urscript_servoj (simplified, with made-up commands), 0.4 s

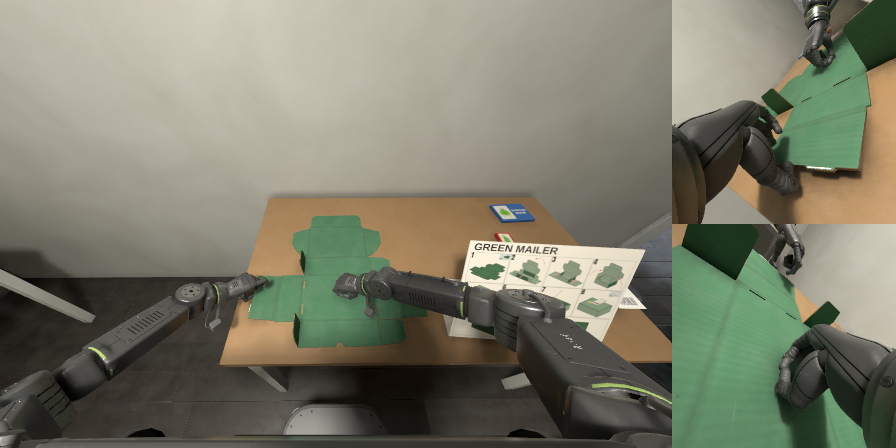R joints 47 29 -90 79 69 -19 -19, 465 -18 -2, 6 12 -99, 41 90 14, 0, tips 12 31 87, 17 38 89, 5 38 53, -8 36 47, -19 35 43. L joints 14 52 -45 79 133 -29 -97, 467 249 23, 25 -31 -92, -56 73 -39, 26, tips 8 -12 91, 14 -63 91, 5 -37 63, -9 -34 56, -18 -33 50. Torso joints 819. Base. Head 0 47. Camera 129 3 710, 68 0 -73, 0 -100 0
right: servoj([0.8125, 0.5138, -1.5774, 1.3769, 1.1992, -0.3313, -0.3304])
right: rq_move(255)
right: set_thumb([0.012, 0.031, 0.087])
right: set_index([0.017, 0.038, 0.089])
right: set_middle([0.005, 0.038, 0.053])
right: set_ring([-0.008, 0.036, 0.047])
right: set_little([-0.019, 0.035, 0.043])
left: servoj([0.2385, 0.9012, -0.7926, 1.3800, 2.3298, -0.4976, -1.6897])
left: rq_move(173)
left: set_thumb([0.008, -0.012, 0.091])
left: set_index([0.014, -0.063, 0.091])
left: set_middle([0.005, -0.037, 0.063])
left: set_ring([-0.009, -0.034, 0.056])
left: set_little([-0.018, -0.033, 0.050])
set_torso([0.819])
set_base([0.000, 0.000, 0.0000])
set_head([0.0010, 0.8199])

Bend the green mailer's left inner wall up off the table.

right: servoj([0.8024, 0.4987, -1.5882, 1.3470, 1.2197, -0.3108, -0.3559])
right: set_thumb([0.017, 0.047, 0.079])
right: set_index([0.020, 0.024, 0.077])
right: set_middle([0.005, 0.038, 0.054])
right: set_little([-0.018, 0.035, 0.043])
left: servoj([0.4164, 1.0609, -1.0167, 1.6812, 2.2060, -0.2943, -1.3507])
left: rq_move(200)
left: set_thumb([0.019, -0.020, 0.088])
set_torso([0.818])
set_base([0.000, 0.000, -0.0011])
